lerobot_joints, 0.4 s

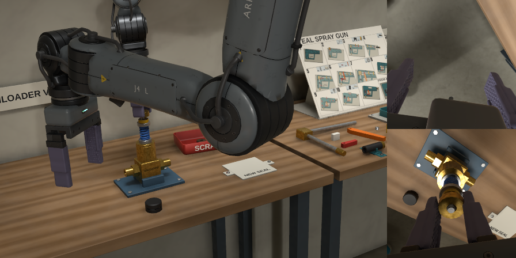R joints 67 39 -95 70 -68 -9 -61, 509 -308 1052, -5 0 -100, 0 -100 0, 30. L joints 6 -3 -20 95 -4 -102 24, 440 90 1072, 0 0 -100, 0 -100 0, 94. Torso joints 728. Base. Camera -50 794 1421, 34 -88 -33, -94 -34 -5
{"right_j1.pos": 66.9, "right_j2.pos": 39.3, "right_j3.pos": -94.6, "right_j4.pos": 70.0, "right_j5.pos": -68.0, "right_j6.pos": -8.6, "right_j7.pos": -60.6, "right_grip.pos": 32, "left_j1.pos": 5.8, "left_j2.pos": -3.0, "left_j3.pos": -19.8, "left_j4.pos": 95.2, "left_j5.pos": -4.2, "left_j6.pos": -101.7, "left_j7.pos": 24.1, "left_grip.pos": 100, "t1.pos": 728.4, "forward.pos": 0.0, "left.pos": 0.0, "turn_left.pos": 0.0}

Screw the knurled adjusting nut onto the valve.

{"right_j1.pos": 65.7, "right_j2.pos": 39.0, "right_j3.pos": -93.4, "right_j4.pos": 69.0, "right_j5.pos": -68.1, "right_j6.pos": -9.1, "right_j7.pos": -55.6, "right_grip.pos": 0, "left_j1.pos": 5.8, "left_j2.pos": -3.0, "left_j3.pos": -19.8, "left_j4.pos": 95.2, "left_j5.pos": -4.2, "left_j6.pos": -101.7, "left_j7.pos": 24.1, "left_grip.pos": 100, "t1.pos": 728.3, "forward.pos": 0.0, "left.pos": 0.0, "turn_left.pos": 0.0}
